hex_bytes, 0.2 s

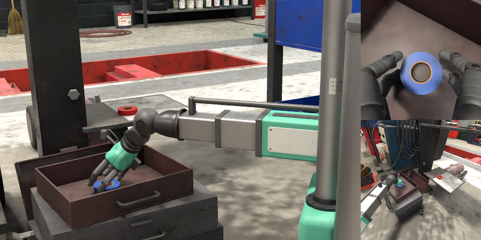R -238 565 1345, -56 79 25, 40 0 92, 59, tips 19 -38 147, 18 38 147, -18 42 147, -18 -42 147. Camera 827, -1 28 96, 100 3 0

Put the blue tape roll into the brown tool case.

80080080080080080058380075E8008008A080080088D84D80077484D
